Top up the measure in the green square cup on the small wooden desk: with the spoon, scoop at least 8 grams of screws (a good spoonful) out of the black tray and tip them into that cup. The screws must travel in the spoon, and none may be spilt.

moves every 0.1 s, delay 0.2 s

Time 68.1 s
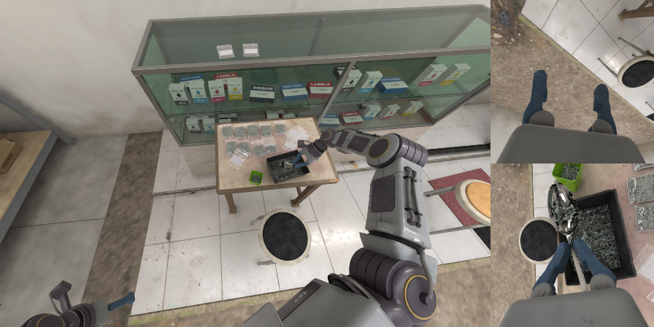C562 R558666340441578479469503595005e589583302 L418635220500600500585500553072e454530210 E468562

R499496500
hold
hold
hold
hold
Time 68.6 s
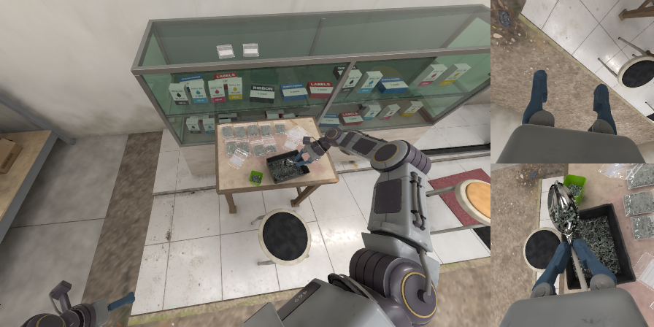C562 R558662340433570476468502595005e593586300 L418635220500600500585500553072e454530210 E468562

hold
hold
hold
hold
hold
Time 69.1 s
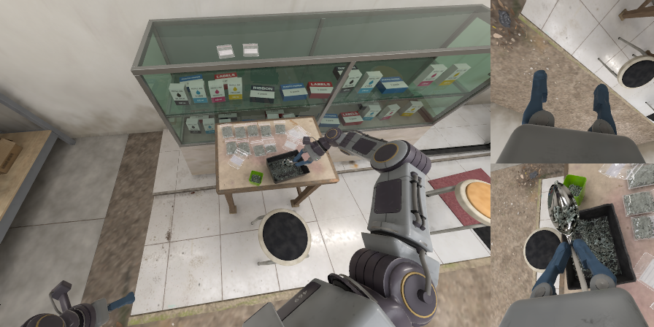C562 R558662340433570476468502595005e593586300 L418635220500600500585500553072e454530210 E468562

R495501499
R489502499500500498500
R478504497501499496500
R469505496501498494500
R463506495502497493500
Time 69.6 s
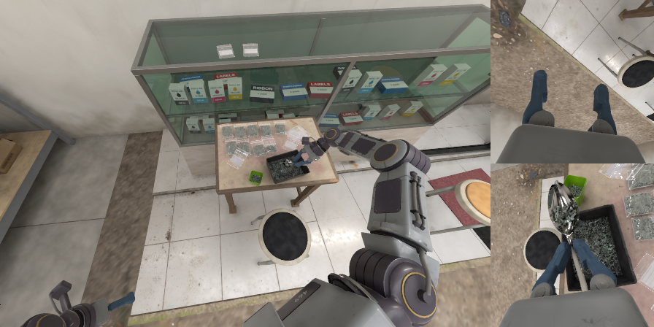C562 R556663340433571476468502595004e593585301 L418635220500600500585500553072e454530210 E468562

R461506495502497493500
R460506495502497492500
R462507495502497492500e470490506
R467508496503497490500e470490505
R474511498505496488500
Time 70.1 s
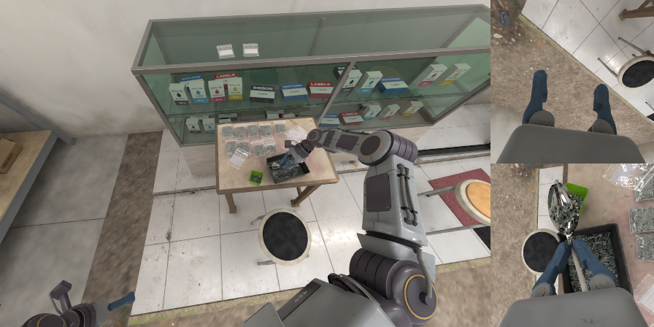C562 R541665338441577475465504594005e581580304 L418635220500600500585500553072e454531210 E468562

R484514501506495484500
R492516504508493482500
R498517505509493480500
R500515506510493479500
R500509506510493478500
